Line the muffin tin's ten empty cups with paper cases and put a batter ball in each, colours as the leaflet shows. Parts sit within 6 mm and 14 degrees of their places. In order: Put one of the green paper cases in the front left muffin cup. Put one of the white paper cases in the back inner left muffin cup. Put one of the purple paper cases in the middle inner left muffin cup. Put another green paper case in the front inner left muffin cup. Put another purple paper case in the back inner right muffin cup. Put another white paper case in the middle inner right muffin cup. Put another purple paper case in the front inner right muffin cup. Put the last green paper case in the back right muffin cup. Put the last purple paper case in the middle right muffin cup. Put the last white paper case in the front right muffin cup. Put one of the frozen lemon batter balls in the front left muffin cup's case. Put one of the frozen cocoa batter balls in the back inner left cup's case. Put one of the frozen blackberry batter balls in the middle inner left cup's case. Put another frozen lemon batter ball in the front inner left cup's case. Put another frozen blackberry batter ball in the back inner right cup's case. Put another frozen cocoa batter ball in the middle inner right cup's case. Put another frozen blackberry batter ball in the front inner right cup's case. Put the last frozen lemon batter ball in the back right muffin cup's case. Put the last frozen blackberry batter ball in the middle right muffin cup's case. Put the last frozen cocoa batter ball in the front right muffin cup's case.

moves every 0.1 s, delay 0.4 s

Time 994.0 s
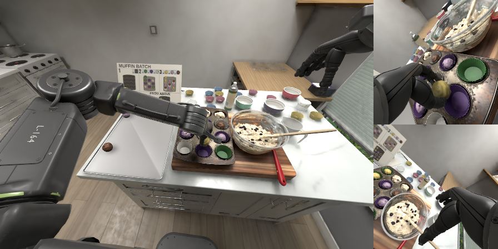C544 R579536328500600500511500599081t513490603i518589604m503590605r489590602l476588586e616513243 L521601332499600500451499413036t512487604i520438606m505438605r492465549l482466544e435539314

L506510496
hold
Lm500502500r500499499
hold
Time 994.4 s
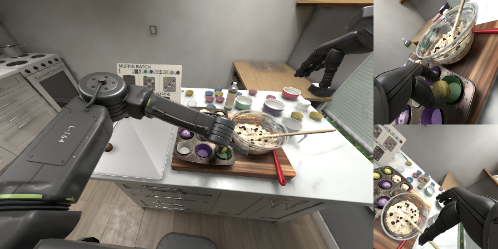C544 R579536328500600500511500599081t513490603i518589604m503590605r489590602l476588586e616513243 L536605325499600500452499412036t512487604i520438606m505438605r492465549l482466544e451541316

hold
hold
hold
L497499500
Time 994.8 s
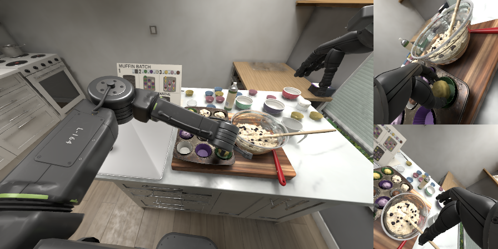C544 R579536328500600500511500599081t513490603i518589604m503590605r489590602l476588586e616513243 L538608324500600500452499412036t512487604i520438606m505438605r492465549l482466544e454543316

hold
hold
hold
hold
L500503500t500496500i500503500m500501500
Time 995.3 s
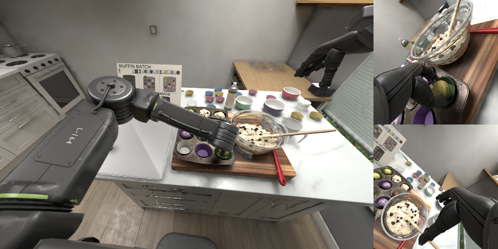C544 R579536328500600500511500599081t513490603i518589604m503590605r489590602l476588586e616513243 L538608324500600500452499412036t512487604i520438606m505438605r492464548l482466544e454543316

L500506501t499500500i500501500m500501500
Lt500501500i500499500m500499500
Lt500501500i500498500m500498500
L499497499t501502500i500497500m500497500
L498493499t500505500i500493500m500493500r500500501l500500501
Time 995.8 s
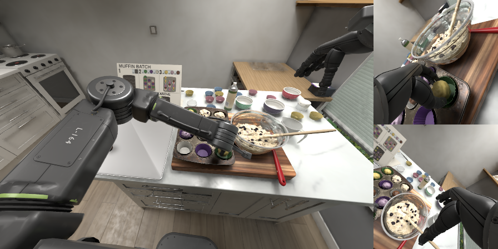C544 R579536328500600500511500599081t513490603i518589604m503590605r489590602l476588586e616513243 L538608325500600500452500412037t512487604i520438606m505438605r492464548l482466544e454543316

L491489503500499500500t500510500i500489500m500489500r500501504l500501503
L481487509501498500500t500514500i500485500m500485500r500500503
L468489517501495500500t500510500i500488500m500488500r500502505l500500503e470492500
L456492524500492500500i500493499r500502503l500500502e463491498
